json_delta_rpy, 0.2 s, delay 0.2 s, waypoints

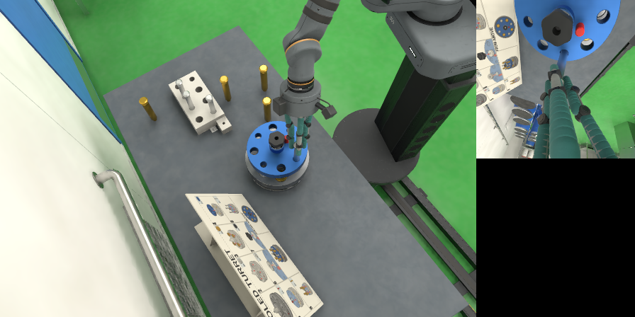R 545 255 229, 10 35 -93, -24 -90 -36, 23. Base. Camera 729 670 1122, -1 -43 -90, -96 25 -11

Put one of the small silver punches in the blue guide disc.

{"arm": {"position": {"x": -0.8, "y": -1.0, "z": -30.9}, "rotation": {"roll": -0.1, "pitch": -0.5, "yaw": -0.1}, "grip": 0.12}, "base": {"forward": -0.2, "left": 0.8, "turn_left": 0.0}}
